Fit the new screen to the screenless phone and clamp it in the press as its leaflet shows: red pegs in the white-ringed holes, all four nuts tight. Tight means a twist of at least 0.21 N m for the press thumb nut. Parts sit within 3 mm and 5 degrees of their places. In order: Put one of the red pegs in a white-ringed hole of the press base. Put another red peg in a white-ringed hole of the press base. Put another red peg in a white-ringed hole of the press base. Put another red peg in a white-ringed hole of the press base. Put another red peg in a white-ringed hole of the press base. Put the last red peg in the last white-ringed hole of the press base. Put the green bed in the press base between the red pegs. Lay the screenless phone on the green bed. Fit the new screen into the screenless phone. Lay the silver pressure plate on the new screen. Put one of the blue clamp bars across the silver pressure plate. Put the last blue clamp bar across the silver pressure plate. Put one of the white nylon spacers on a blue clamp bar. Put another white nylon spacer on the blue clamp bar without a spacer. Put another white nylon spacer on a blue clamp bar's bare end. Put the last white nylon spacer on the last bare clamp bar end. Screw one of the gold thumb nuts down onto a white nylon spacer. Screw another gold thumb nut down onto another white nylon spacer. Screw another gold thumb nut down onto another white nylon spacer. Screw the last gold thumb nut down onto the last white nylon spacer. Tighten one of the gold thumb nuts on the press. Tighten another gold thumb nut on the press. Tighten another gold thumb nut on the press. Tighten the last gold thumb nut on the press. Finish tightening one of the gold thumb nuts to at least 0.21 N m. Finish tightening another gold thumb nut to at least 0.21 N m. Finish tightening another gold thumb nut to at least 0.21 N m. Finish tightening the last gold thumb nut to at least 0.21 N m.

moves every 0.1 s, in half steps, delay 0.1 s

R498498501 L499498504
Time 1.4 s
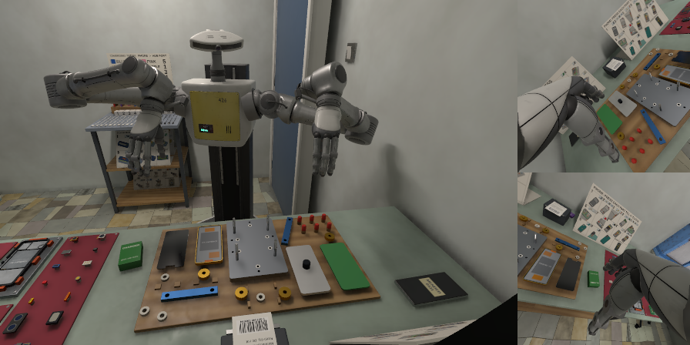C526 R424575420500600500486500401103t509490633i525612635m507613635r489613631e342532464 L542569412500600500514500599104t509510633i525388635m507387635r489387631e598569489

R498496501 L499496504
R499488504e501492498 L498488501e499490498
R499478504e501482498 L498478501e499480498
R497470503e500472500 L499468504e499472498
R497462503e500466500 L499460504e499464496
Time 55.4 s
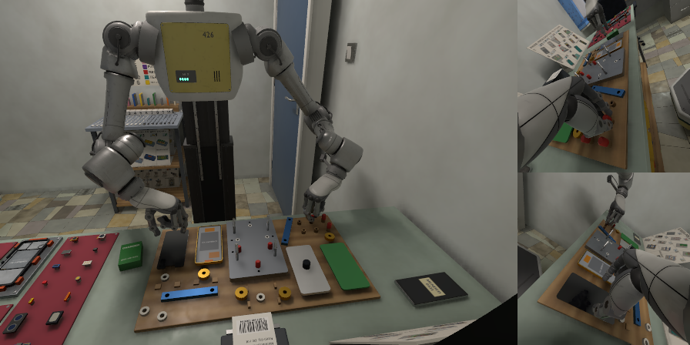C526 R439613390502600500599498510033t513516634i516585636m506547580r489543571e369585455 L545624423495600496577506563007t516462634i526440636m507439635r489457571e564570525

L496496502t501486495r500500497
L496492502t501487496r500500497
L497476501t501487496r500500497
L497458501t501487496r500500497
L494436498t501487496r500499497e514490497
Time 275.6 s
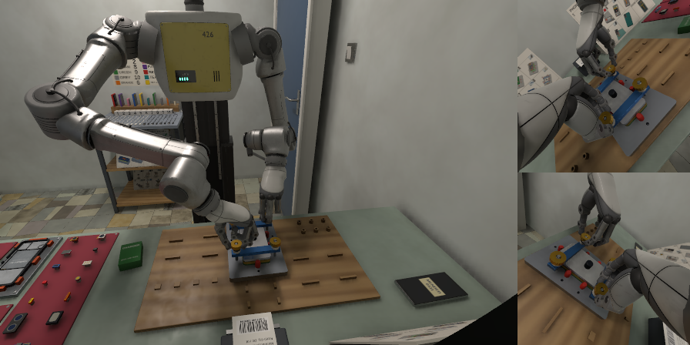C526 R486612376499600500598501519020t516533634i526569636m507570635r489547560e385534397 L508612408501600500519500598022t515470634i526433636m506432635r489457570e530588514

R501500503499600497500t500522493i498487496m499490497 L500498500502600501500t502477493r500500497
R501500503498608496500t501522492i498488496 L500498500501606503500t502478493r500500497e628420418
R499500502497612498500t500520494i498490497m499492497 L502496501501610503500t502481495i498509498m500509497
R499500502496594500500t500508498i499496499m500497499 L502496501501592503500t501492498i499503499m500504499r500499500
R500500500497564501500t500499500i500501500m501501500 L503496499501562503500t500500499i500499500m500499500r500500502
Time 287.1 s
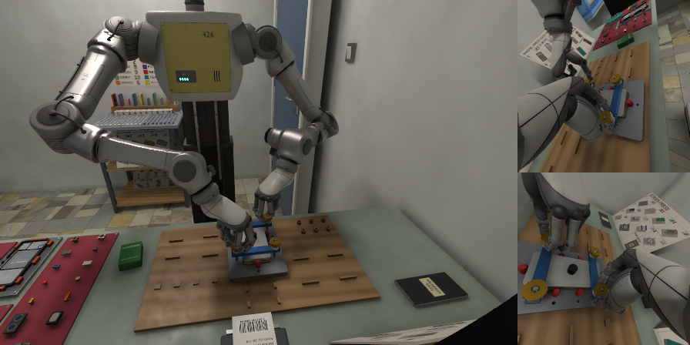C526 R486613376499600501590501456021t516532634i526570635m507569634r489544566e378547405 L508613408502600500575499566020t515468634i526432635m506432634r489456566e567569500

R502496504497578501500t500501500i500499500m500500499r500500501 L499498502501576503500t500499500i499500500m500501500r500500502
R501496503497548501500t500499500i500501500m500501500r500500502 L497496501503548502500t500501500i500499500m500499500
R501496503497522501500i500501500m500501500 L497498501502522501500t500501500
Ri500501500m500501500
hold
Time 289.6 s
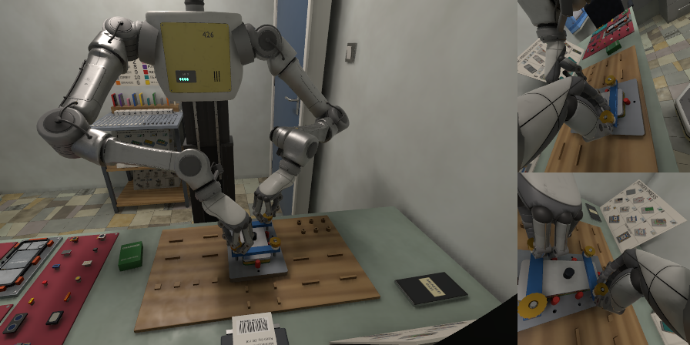C526 R487613376499600501580501441020t515532634i526568635m506568634r489544565e380551408 L508613408501600499586499552021t515469634i526431635m507432634r489456564e573562495

R499496502497536501500t500501500i500501500m501501500r500500502 L496498502503534502500t500501500i500499500m500499500r500501502
R499498502497466501500t500500499i500501500m500501500 L496498502502464501500e487524532
R498498503497410501500i500502500m500502500 L498500503500410500500i500499500m500499500
R497498505500388500500e469386419 L497498505500390500500t500499500e426594605
R496496502501392498500t500501500 L497498501497392501500
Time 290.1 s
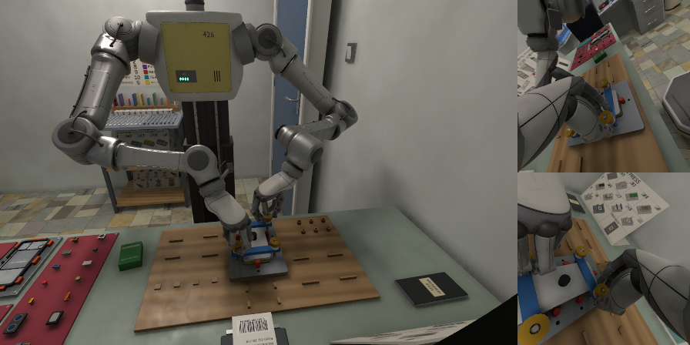C526 R487613377499600500579500438024t515529634i526570636m506570635r489544566e380553409 L508613408500600501587499550025t515470634i526429635m507430634r489457565e574560493

R495496497504410498500m500499499 L498498499497408498500
R496496495503426499500t500501500 L500498500498422496500m500502499
R496494495501434498500t500499501i500497500m500501501r500500505 L499498502499430497500i500501500m500500501r500500507
R498492499501442498500i500494500m500502501 L499498502498438499500i500505500m500503501
R499494502503456499500t500502499i499497499m500500501 L496498502497454498500m500499501
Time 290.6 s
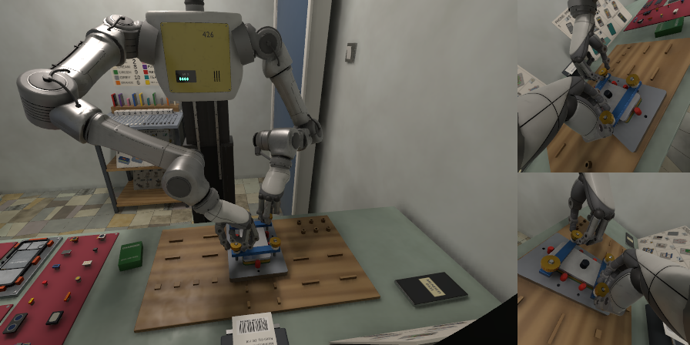C526 R487613376500600499599500514025t515529634i526571636m507571634r489544568e387523393 L508613408499600501525499597026t515471634i526429635m507430635r489457566e548581510

R498496503502494501500t501512497i498493497m500495498r500500499e520482494 L496498502498494496500i499500500m500501500
R497498501502534501500t502520494i498491496m500491497r500500497e499466490 L496498502499534497500t501490498i499503499m500504498r500499499
R499496502500554500500t502521494i498488496m500491496e476492497 L499498502501552498500t502482495i499506497m499509496r500500497
R501496506500558500500t501519494i498486496r500500497 L502498501500560500500t502476492i499511496m499512495r500500497
R500498507501568498500t501516495i498488496m500494498r500500497 L500498500500570500500t502478493r500500497
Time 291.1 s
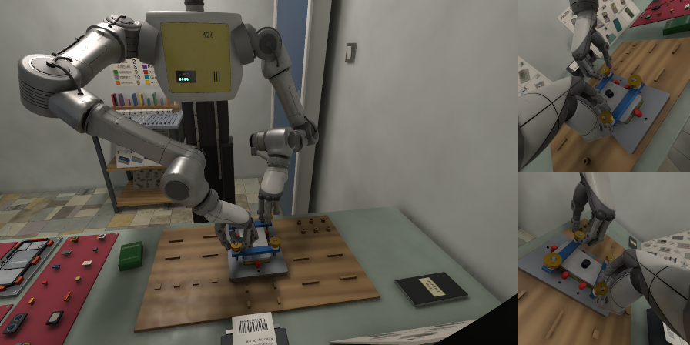C526 R487613376499600500600501509020t516532633i526570635m507569634r489544569e388518391 L508613408501600500528500596022t515469634i526432635m507430635r489456570e550581510

R500498504499580497500t501519494i498488496r500500497 L498496499499578502500t502478493i498510497r500500497
R500496504498590499500t501520494m500493498r500500497 L500496500501588503500t502478493r500500497e597410422
R501496503498602499500t501520494r500501497 L500496500501600503500t502477493r500500497
R501496503497598498500t500511497i499493498m500496498r500500499 L500496500501598503500t501487497i499505499m500505498r500500499e558414397
R501496503497576498500t500501500i500499500m500500499r500500502 L500496500501574503500t500499500i500501500m500501500r500500502
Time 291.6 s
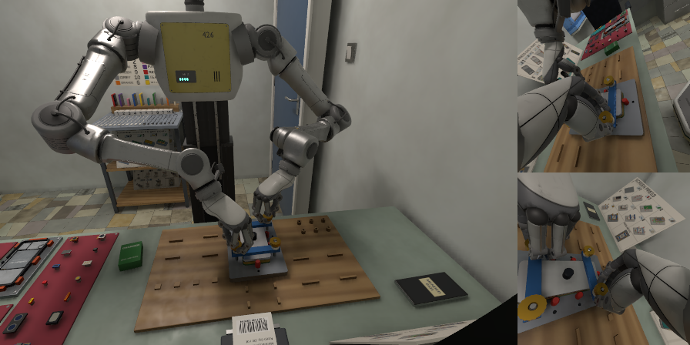C526 R487613376499600501579501439020t515532634i526568635m507568634r489544564e380547405 L508613408501600500587499550020t515469634i525433635m506432635r489457566e575560493

R501496503498528499500t500500499i500501500m500501500 L498496499502526501500t500501500i501500500m500499500
R500498504499458502500t500500499i500502500m500502500 L498498499502458501500t500501500
R500500504499406502500e466418442 L497498501500408500500i500500499e461568587
R497500505500388500500 L496498502498390499500t500501500m500499500
R494496501503396499500t500502500 L497496501498394499500
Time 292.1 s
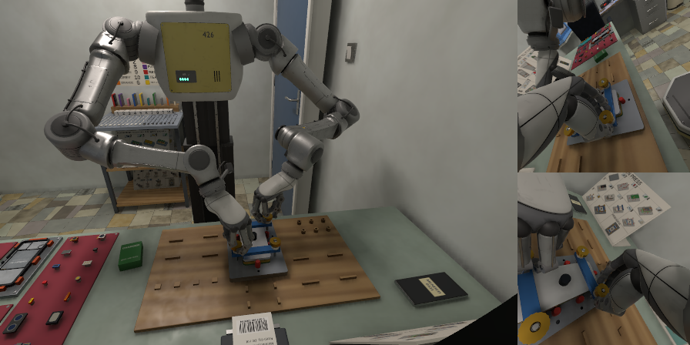C526 R487613377499600500580500440025t515529633i526570635m507571634r489544566e380548405 L508613408500600501586499551024t515471634i527431635m506430635r489457567e575559493

R497494498504418498500t500499501i499501500m500502501r500499506 L500498500498416499500i499500500
R496494495503436499500t500502500i499499500m500500501r500500505 L499498502497434498500e406568547
R496496495503444499500t500506499i499497500m500498500r500501500e557412470 L499498502497442498500
R497496498500448500500t501512497i499494498m500494498r500500497 L499498502498444499500t500499500i500498501m501502500r500500504
R498496503500450500500t501518495i498489497m499492497r500500497 L496498502499448497500m501504500
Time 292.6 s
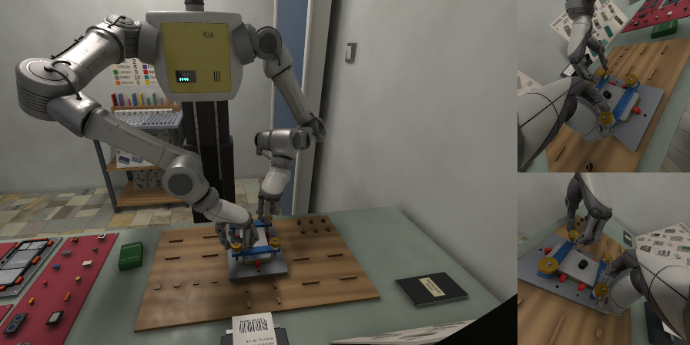C526 R487613376499600499600501509024t515530634i526571635m507571635r489544570e388518391 L508613408499600500529500596026t515472634i526430635m506429635r489457567e552579510

R498496506503466499500t501519494i498487496m499492497r500500497e524510503 L496498502499468497500
R500496504503502499500t501519494i498486496r500500497 L496498500499504497500t500496500i500502500m500501500
R501496503502532501500t501517495i499488497r500500497 L497500501499532497500t501488497i499506498m500504498r500500498
R498496503499544502500t500513496i499490497m500495498r500501497e501462491 L500498504498542499500t502480494i499509497m499507496r500500497
R498496506500544500500t501516495i498489497m500495498r500501497e473512502 L501498503500544500500t502477493i499509497m499509496r500500497
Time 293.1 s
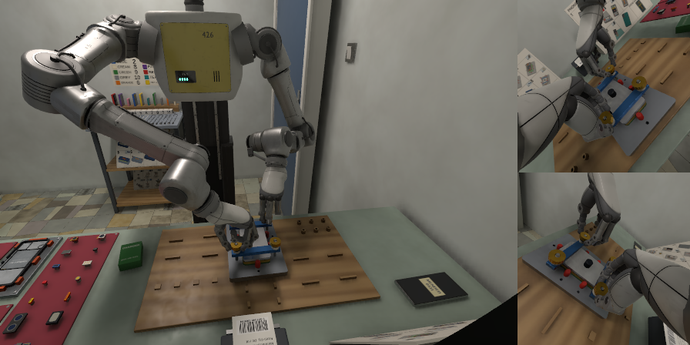C526 R487613376500600500598500521020t516532633i526569635m506568634r489544565e393514390 L508613408500600500517500599023t515470635i525431635m507431635r489457571e546582511

R501498510501550498500t500515496m500496499e434592525 L498498499500552500500t502479493m499510496r500500497
R500498507501568498500t501518495m500495499r500501498e422648552 L497496498500570500500t501480493i498510497m500511496r500500497
R498498503499586497500t501521493i498490497m500494498 L497496501501584503500t501479493m500509496r500500497
R499498502498600499500t501521493m500493497r499501499 L499496502501598503500t502478493i499507498r500500497e599398409
R501498503498608499500t501518495i499490497m500494498 L500496500501604503500t501481494i499506498m500507497
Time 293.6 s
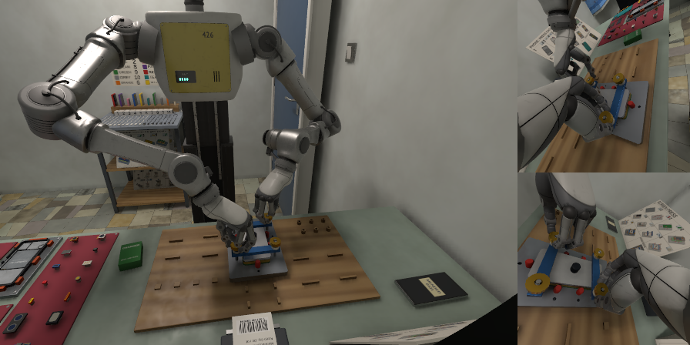C526 R487613376499600501594501466020t515532634i526568635m506568634r489546561e380536398 L508613408501600500568499574020t515469634i525433634m506432634r489456566e569567501

R499498502497594498500t500507498i500496499m500498499r500501500 L500496500501590503500t500492498i500503499m500503499r500499500
R499496502497564498500t500500499i500501500m500501500r501500500 L500496500501562503500t500501500i499500500m500501500r500500502
R498498503497500501500t500499500m500501500 L498496499502500501500i499500500m500500499e498502496
R498498503499432502500i499502500m500501500 L497496501502434501500t500501500m500500499e477548561
R498498503501396503500m500501500 L496498502500396500500t500501500i500501500
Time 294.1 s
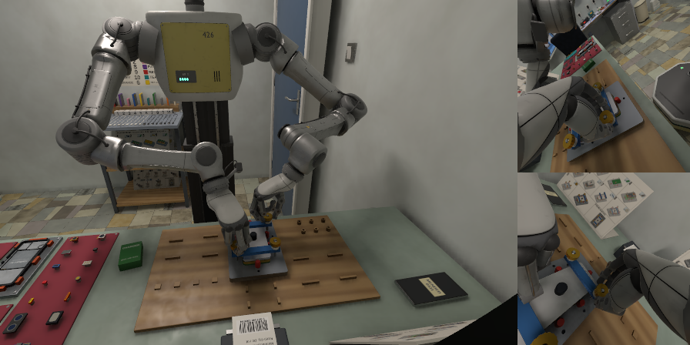C526 R487613376500600500559500419023t515529634i526569635m506569634r489546561e383555410 L508613408501600500597499525023t515470634i525430635m506431635r489456566e580552484

R496498502502388501500t500501500i500501500 L496498502498388499500i500501499e416604603
R496498500503404499500 L499498502497402501500m500501500
R493496496504426498500 L499498502498424499500t500499500
R493496496504440498500e555394459 L499498502499438497500i500501500
R496496495501444498500i500499500m501502501r500497511e554434478 L497498501498442496500i500497501m501498501r500500505
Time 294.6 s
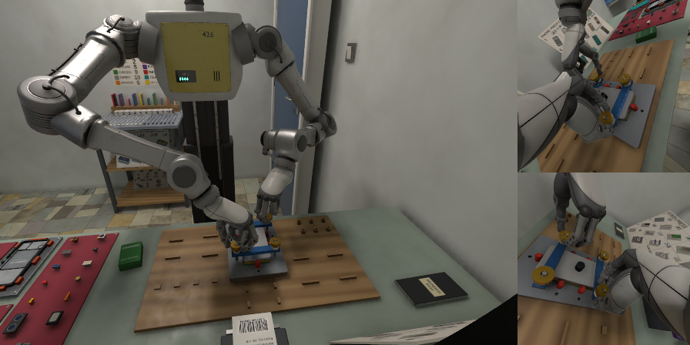C526 R487613377499600499600501493025t515529634i526570635m506571635r490546561e384526394 L508613408499600501544500590025t515471634i525430634m506430634r489456566e561574506

R498496499500448500500t500504499i500498499m501500500 L497498501498446496500t501493499i500500501m500501500
R500494504502452501500t501513497i499493498m500495498r499499506 L496498502499452497500t501484496i499504499m500505498r500499501
R497494508503468499500t502520494i498489497m500491497r500501498 L494500501499468497500t502477493i499509497m500510496r500500497
R498496506503486499500t502522493i498489497m499491497r500500497 Lt502479493i499509497r500500497
Rt501518495m500494498r500500497 Lt502479493i499510497m500508497r500500497
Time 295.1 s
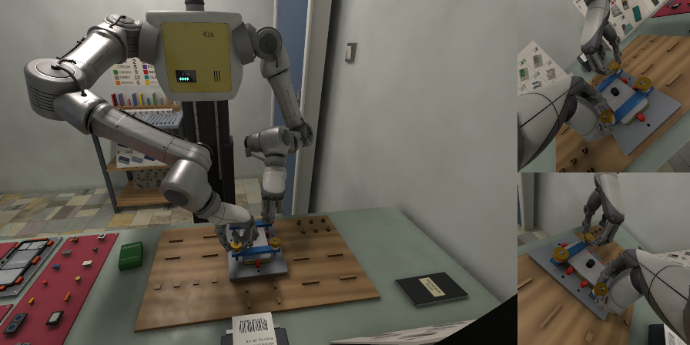C526 R487613376500600499594500535021t516532634i526570635m507569634r489544569e392520392 L508613408500600500502500600021t516468634i525430635m507432634r489456569e542584512

Rt501519494i499488496m500493497r500500497 Lt502478493i499509498r500500497
R498496506502502501500t501521493 L494498501500502500500t502478493
R500496504500516500500t501521493r500501497e507476493 L494498501500518500500t502479493r500499497
R498496503500534500500t501521493i498489497r500501497 L496498500500536500500t502479493r500499497
R498496503500544500500t501521493 L496498500499544502500t502479493r500499497
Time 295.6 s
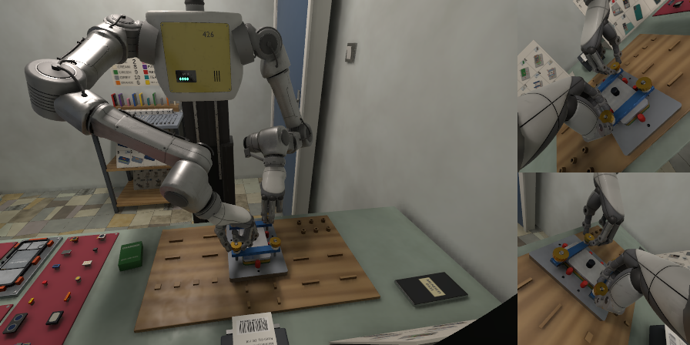C526 R487613376500600499595500531020t516532634i526569635m507568634r489544564e393518391 L508613408501600500505500600021t516468634i526430635m507432634r489456564e543584511

R497496508500544500500t501521493r500501498e483490496 L496496500499546502500t502479493r500499498
R500496512501546498500t501521493m500494498r500501498e445562515 L494496498500548500500t502479493r500499498
R500496512501562498500t501521493e424632542 L493496500500562500500t502479493r500499499
R499496509499580497500t501522493r500501499e435660565 L493496500499580502500t502478493r500499499
R500496504498594496500t501522493e467658578 L494496501501594503500t502477493i499507498m500507498e597402415
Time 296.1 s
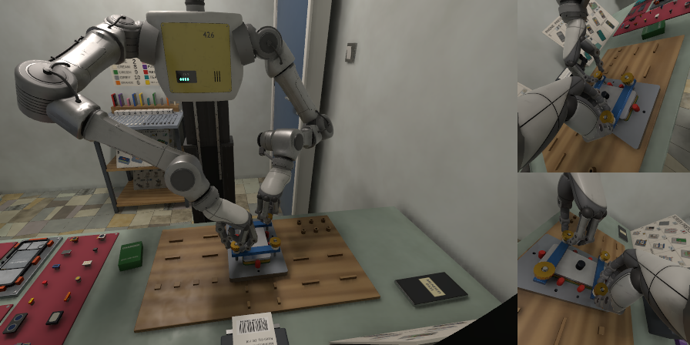C526 R487613376498600500599502487020t516532634i526568635m507568634r489546561e384525393 L508613408501600500549499587021t515469634i525431635m507433634r489454560e563572505

R501496503497606498500t501521493 L494498501501604503500t502477493
R499496502498600499500t500512497i499495499m500496499 L494496501501598503500t501487497i499504499m500504499
R499496502498576499500t500501500i500499500m500499500 L497496501502574504500t500499500i500501500m500500499
R498496503498528499500t500499500i500501500m500501500 L496496502503526502500t500501500i500499500
R498498503497458501500e481466474 L496498502502458501500m500499500e488530537
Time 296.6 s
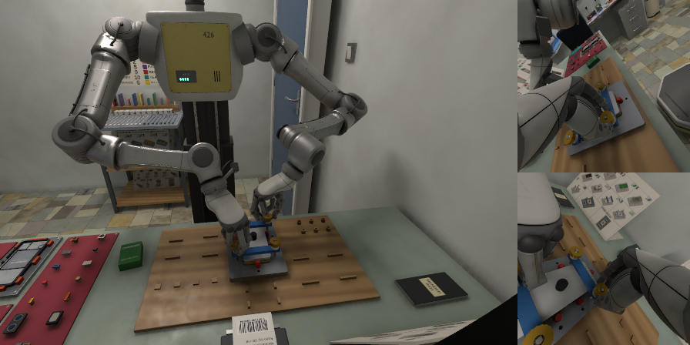C526 R487613376500600501558501418022t515531634i526569635m507569635r489546560e384556411 L508613408501600499597500523022t515470634i525431635m507433634r489453560e581549482

R498498503499406502500i500501500m500501500 L496498502500408500500m500499500
R495498504502388501500t500500499i500501500 L495498504498390499500t500499500e429604607
R494496501503396499500 L496498502497396501500
R496496500502418497500m500499499 L499498502498416499500t500498499
R496496495504434498500 L499500502499432497500
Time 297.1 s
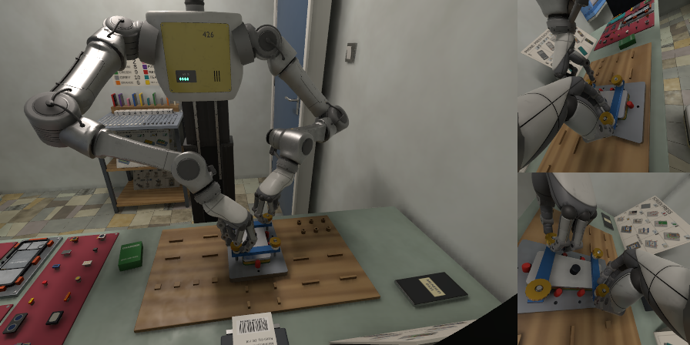C526 R487613377499600499597501475025t515529633i526570635m507571635r489546560e380535398 L507613408499600501560500580026t515472635i525430635m507431634r489453560e569567501

R496496495503442499500t500498501m500501500r500499503e561412468 L497500501498438496500i500498500m500498501r500501503
R498494496500446500500i500496500r500497511 L497498501498442496500t500499500i500502500r500503511
R498496503502448501500t500500501i500499500 L496498502499448497500t500501500
R498494506502474501500t501510498i499495499m500496499r500499505e519506503 L494498501499474497500
R497498505502514501500t502518495i498491497m500492497r500501498e512474493 L497500501499512497500i500499500
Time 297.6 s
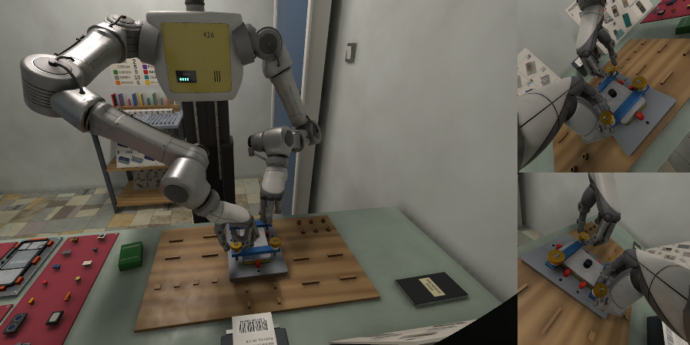C526 R487613376500600499596500529027t515527634i526570636m507572635r489543569e391518391 L508613408499600500509500600026t515472634i526431635m507429635r489456569e547582510

R497498501500540500500t501518495r500500497 L499500502499538497500t501490498i500502499m500504499r500500499
R498498503502546501500t501513496r500500497e483486496 L501498503500548500500t502481495i499506498m500508497r500500497
R500498507503546499500t501516495i498490497m499494498r500500497e450558515 L500496500499550502500t502477493i499509497m499510496
R500498507501560498500t500514496i499491497m499495498r500500497e426626541 L498496499499562502500t502479494i499509498r500500497
R498498506499578497500t501517495m500495498r500501497 L497496498500578500500t501480494r500500497
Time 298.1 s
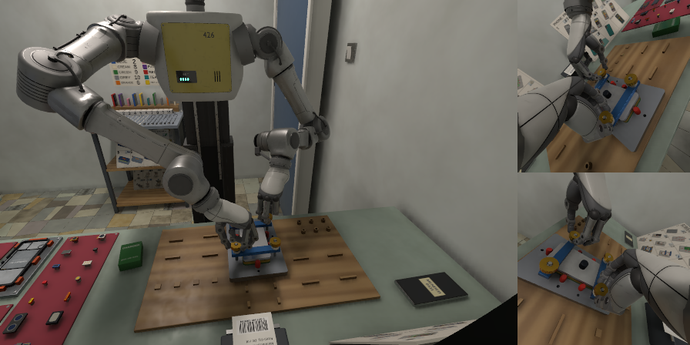C526 R487613377499600500600501501021t515531634i525568635m507569634r489544566e388517391 L508613408500600500537500593021t515469633i526432634m507431634r489456568e559575507

R499498502497594498500t501519494i499491497m500493498r500501497e464656579 L498496499500592500500t502479494r500500497e597400415
R499498502497606498500t501518494r500501497 L500496500501604503500t502478494m500506498r500499497
R497498501497602498500t500511497i499495499m500495499r500500499 L499496497501600503500t501487497i499504499m500504499r500500499e556404391
R497498501498580499500t500502500i500499500m500499500r500499501 L499496497501578503500t500498500i500501500m500501500r500500501
R497496501497534501500t500499500i500501500m500501500r500499502 L498496496501534503500t500501500i500500499m500500499
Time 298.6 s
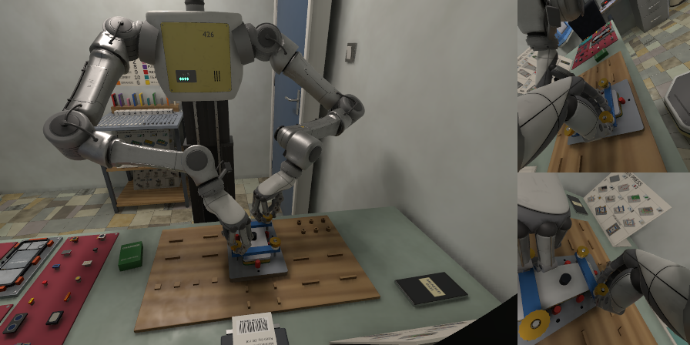C526 R487613377500600501568500427020t516532633i526568635m506569634r489545562e381553409 L508613408501600499593499536020t515469634i526433635m506432634r489456564e581551486

R499498502499464502500 L497498498502464501500t500501499i500500499m500500499r500500502
R498500503499410502500e466420442 L497498501502410501500r500500501e472568584
R497498505500388500500 L496498502500390500500i499501500m500499500
R494496501501394498500t500502500 L496498502498394499500t500499500i499501500
R496496500504414498500t500502500m500499499 L497498501497412498500i499498501m501498502r500500505
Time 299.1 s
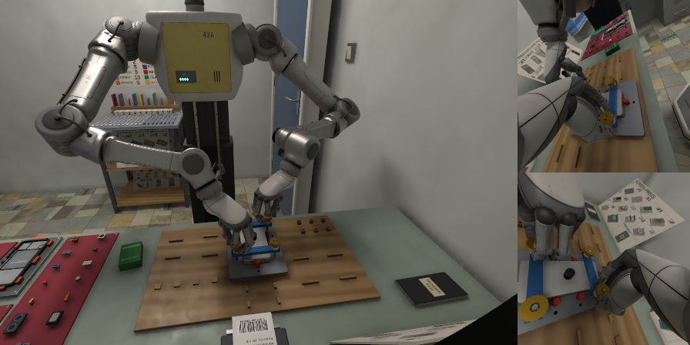C526 R487613377499600499590501456024t515530634i526569635m506571635r489544564e379543402 L508613408500600501575499566024t515472633i526432634m506431634r489456566e576559495

R496496495503432499500e552380448 L499498502497430498500t500494499i499500500m501500501r500500503e405580553
R496494495502440501500t500501500i500501500m500501500r500500503e558414468 L499498502498436499500t501491499i500501500m501502500r500499498
R497494498500444500500i499500500r500499508 L496498502498442499500t501485497i499505499m500505498r500500497
R498494503503448499500t501509498i499495499m500498500r500500505 L494498501499448497500t502480495i499508498m499508497r500500497
R500496504503474499500t501518495i498490498m500493498r500501500e523500501 L494498501499476497500t501480494i499509497r500500497
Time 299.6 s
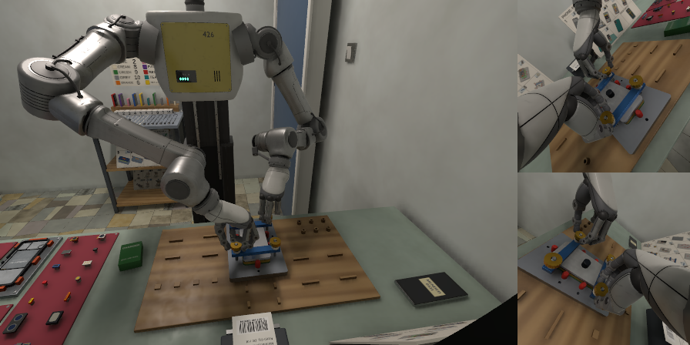C526 R486613376500600499598501519025t515530634i526571635m506572634r489544567e389519391 L508613408499600500518500598023t515470634i525431635m507431634r489456567e553579509

R500498504502514501500t502522493i498488497m500491497r500500497 L496498500499516497500t502479494i499511497m500509497
R499498502500542500500t501517495i499490497m500494498r500500497 L496498500499542497500t502479493r500499497
R500498504500550500500t501515496r500500497e481490497 L497498501498550499500t502478493r500499497
R501498510503552499500t501517495i498489497r500500497e448566519 L497498501500554500500t502478493
R501498510501566498500t502520494m500494498r500501497e430632546 L496498500502568501500t502478493r500499498
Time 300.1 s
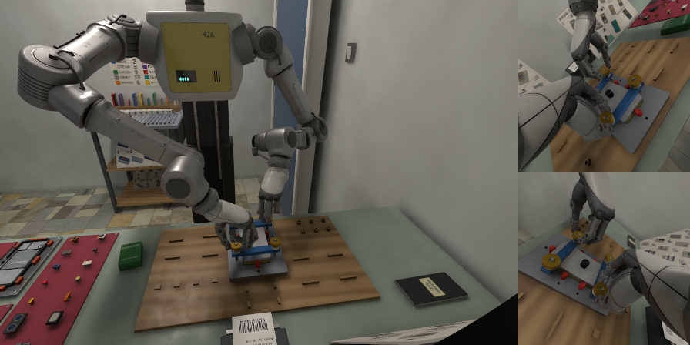C526 R487613376499600499600501508021t516532634i526570635m506568634r489544566e390515390 L508613408501600500530500595020t515469634i526432635m507433634r489455563e558576507

R498498506499584497500t502523492r500501497 L496500500502584501500t502478493r500499499
R499498502497598498500t502522493r500501497 L497500501501596503500t502478493
R499498502497608498500t502521493 L497500501501606503500t502478493i498508497m500507497e574388388
R499498502498596499500t501510498i499496499m500496499r499500500 L499498502501594503500t501490498i499504499m500503499
R497498501498570499500t500499500i500499500m500499500r500500502e538556541 L497498501501570503500t500501500i500501500m500500501
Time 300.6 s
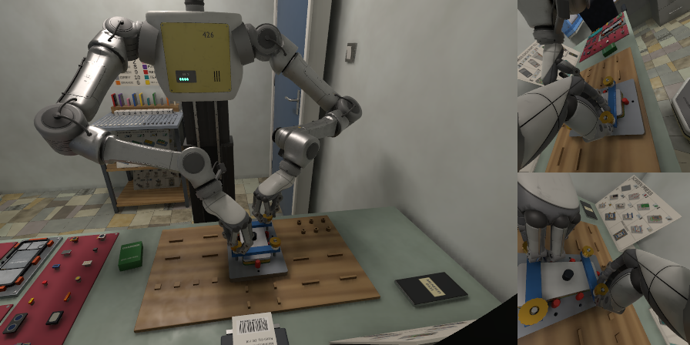C526 R487613377500600501576501435020t516532634i525568635m506569634r489545561e380549406 L508613408501600500589499546020t515470634i526433635m507433634r489454561e581552488

R497498501497514501500i500501500m500501500 L497498501502512501500i501500500m500499500
R499500502499444502500 L497498501502444501500t500501500
R498500503499400502500t500500499i500501500m500502500e467408436 L496500502500402500500i500499500e465582596
R495498504500386500500t500501500 L496498502500390500500t500501500m500499500
R496496500503402499500t500501500 L499498502497402501500i499499500
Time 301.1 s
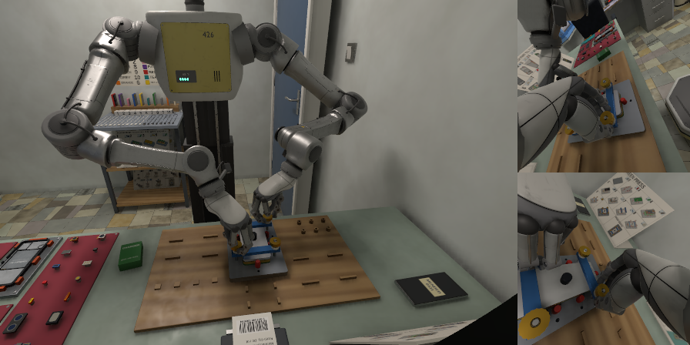C526 R487613377499600499582500443025t515529634i526569635m506571635r489545563e380546404 L508613408500600501584499555025t515472634i526431635m507431634r489454561e580553490

R495494497504428498500 L499498502497424498500
R497494498504444498500m500499500 L499500502498440499500
R495496497503450499500m500498500e565402468 L496500502499446497500t500499500
R498496496500450500500i500497500m500499501r500498508e551454487 L496498502499450497500t501497500i500501500m500501501r500503511
R499494502500450500500i500499500m500496501 L496498502499452497500t501494500i500504500m500504501
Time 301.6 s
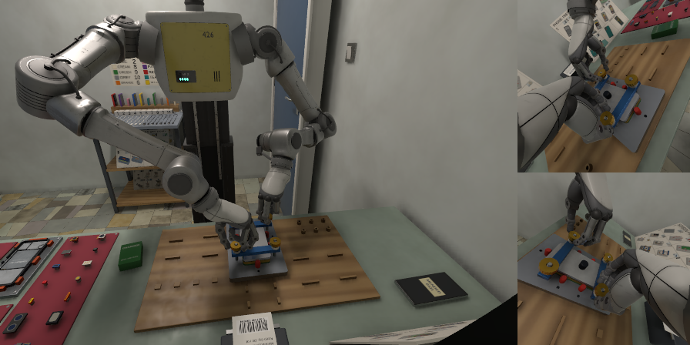C526 R487613376500600500600500508025t515529634i526570636m506571635r489545563e389517391 L508613408499600501529500596026t515473634i526430635m507430635r489454561e561574506

R500494507502462501500 L497498501499462497500
R497496505502494501500m500495500e515490498 L497500501499494497500t500494499i500502500m500502499r500500502
R498498503502524501500t500506499i499495499m500497499e518456490 L496500502499524497500t501485496i499504498m500505497r500499498
R497498501502538501500t501515496i499491497m500493496r500501497e514450490 L498500503498538499500t502477493i498508497m499509496r500500497
R498498503502540501500t502522493i498487496m500490495r500500497e490486496 L499498502500540500500t502477492i498509496m499510495r500500497
